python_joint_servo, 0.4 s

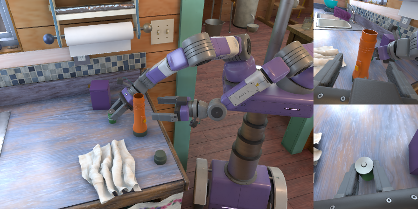R joints 17 61 -72 114 -30 -54 -118, 275 -674 952, 43 -65 -63, -84 -54 -1, 31. L joints -38 82 15 75 -67 -37 17, 333 -466 1054, -6 -99 -14, -100 6 0, 94. Torso joints 311. Camera 1142 -346 1676, -79 -12 -59, -16 99 0
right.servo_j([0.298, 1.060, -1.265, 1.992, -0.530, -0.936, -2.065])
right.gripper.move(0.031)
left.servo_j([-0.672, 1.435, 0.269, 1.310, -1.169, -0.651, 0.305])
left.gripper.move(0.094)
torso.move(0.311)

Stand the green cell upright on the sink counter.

right.servo_j([0.308, 1.078, -1.259, 1.984, -0.513, -0.945, -2.078])
right.gripper.move(0.000)
left.servo_j([-0.673, 1.437, 0.269, 1.306, -1.171, -0.650, 0.308])
